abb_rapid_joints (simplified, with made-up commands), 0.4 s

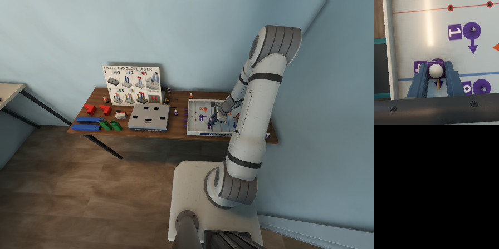R joints 11 42 122 52 31 -150, 487 7 860, 1 41 -91, 100 0 1, 23. Torso joints 567. Base. Head 3 58. Camera -7 153 1584, 53 2 -85, 5 -100 0
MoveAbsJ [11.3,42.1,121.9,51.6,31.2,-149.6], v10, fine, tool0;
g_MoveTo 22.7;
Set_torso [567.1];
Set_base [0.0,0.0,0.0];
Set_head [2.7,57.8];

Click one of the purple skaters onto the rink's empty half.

MoveAbsJ [11.2,43.7,121.6,53.1,30.4,-151.3], v30, fine, tool0;
g_MoveTo 0.0;
Set_base [0.2,0.0,0.0];
